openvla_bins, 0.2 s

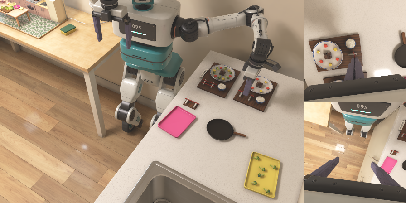R -162 -254 1214, 1 68 73, 92 29 -28, 128. L 438 -44 1328, 0 68 73, -53 62 -58, 3. Base. Camera 991, 0 -68 -73

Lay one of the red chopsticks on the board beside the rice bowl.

128 128 128 128 128 128 255 128 131 131 128 129 130 9 128 128 128
